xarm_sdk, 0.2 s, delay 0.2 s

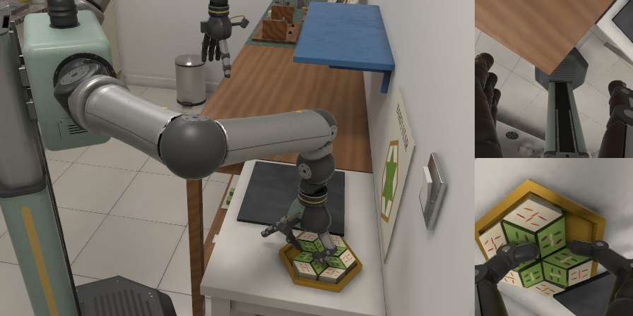R 468 -495 34, 1 -1 -100, -42 91 -2, 33, tips 0 -26 129, 23 103 129, 0 24 131, -23 103 129. L 473 107 272, 0 0 -100, 0 -100 0, 126, tips 0 76 145, 23 -74 147, 0 -74 147, -23 -74 147. Base. Camera 34 -1141 741, 32 79 -52, 93 -37 2
right.set_servo_cartesian([467.9, -495.0, 33.8, -179.0, 0.2, -154.9])
right.set_gripper_position(221)
right.move_thumb(0.0, -26.3, 128.8)
right.move_index(23.0, 102.6, 128.9)
right.move_middle(0.0, 24.1, 131.1)
right.move_ring(-23.0, 102.6, 129.0)
left.set_servo_cartesian([473.1, 107.2, 272.2, -179.9, 0.1, 0.0])
left.set_gripper_position(850)
left.move_thumb(0.0, 75.7, 144.9)
left.move_index(23.0, -74.0, 146.6)
left.move_middle(0.0, -74.0, 146.6)
left.move_ring(-23.0, -74.0, 146.6)
base.move(0.0, 0.0, 0.0)

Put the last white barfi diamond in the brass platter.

right.set_servo_cartesian([504.9, -437.9, 52.8, -179.0, 0.1, -154.2])
right.move_thumb(0.0, -26.1, 128.9)
right.move_index(23.0, 102.7, 128.7)
right.move_middle(0.0, 24.2, 131.0)
right.move_ring(-23.0, 102.7, 128.9)
left.set_servo_cartesian([472.9, 107.5, 272.3, -179.9, 0.1, 0.0])
base.move(0.0, -0.1, 0.0)
